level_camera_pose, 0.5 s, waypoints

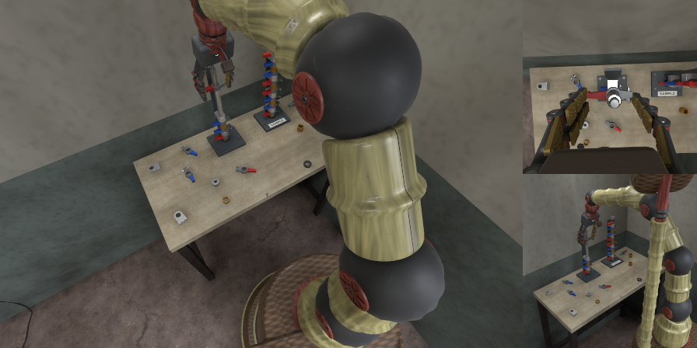R -136 506 618, -13 97 21, 85 1 53, 74. Base. Camera 1502, 0 85 52, 100 0 0
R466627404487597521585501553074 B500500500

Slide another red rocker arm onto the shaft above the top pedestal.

R466644404480592532585500552064
